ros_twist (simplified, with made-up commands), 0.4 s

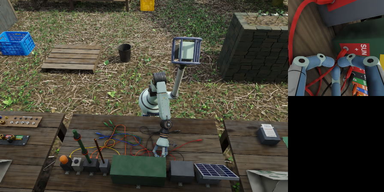R 667 34 37, 82 -16 -55, 27 -74 61, 10, tips 0 -12 133, 11 6 133, -11 6 133. Base. Camera 1264 -62 1359, -67 -2 -74, -3 100 0

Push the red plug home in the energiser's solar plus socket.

twist: {linear: {x: 0.006, y: 0.000, z: -0.001}, angular: {x: 0.00, y: 0.00, z: 0.00}}
gripper: {position: 0.000}
thumb: {thumb_x: 0.000, thumb_y: 0.015, thumb_z: 0.000}
index: {index_x: 0.000, index_y: 0.000, index_z: -0.001}
middle: {middle_x: 0.013, middle_y: -0.008, middle_z: 0.000}
cmd_vel: {linear: {x: 0.000, y: 0.000}, angular: {z: 0.000}}
